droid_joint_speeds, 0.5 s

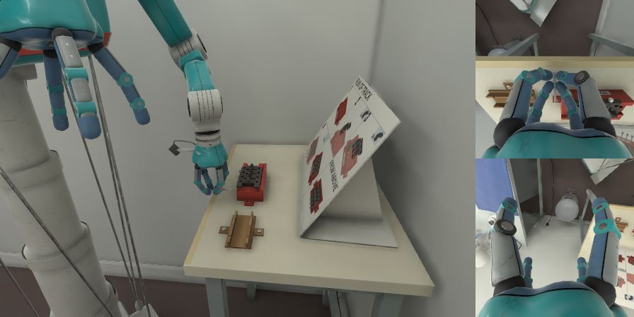R joints 71 5 -63 87 56 -107 -3, 399 44 341, 19 -12 -97, 2 99 -12, 126, tips 0 -73 123, 72 0 123, 0 72 123, -72 0 123. L joints -18 38 -27 110 25 -76 25, 194 340 45, 0 0 -100, -100 7 0, 10, tips 0 12 123, 14 0 122, 0 -11 122, -11 0 122. Torso joints 663. Base. Camera 724 -9 426, -70 57 -43, 65 76 -5

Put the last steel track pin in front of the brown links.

[0.00, 0.00, 0.00, 0.00, 0.00, 0.00, 0.00, 0.00, 0.000, 0.000, 0.000, 0.000, 0.000, 0.000, 0.000, 0.000, 0.000, 0.000, 0.000, 0.000, -0.24, 0.19, 0.12, 0.03, 0.12, 0.23, -0.11, 1.00, 0.000, 0.000, 0.000, 0.000, 0.000, 0.000, 0.000, 0.000, 0.000, 0.000, 0.000, 0.000, 0.000, 0.000, 0.000, 0.000]
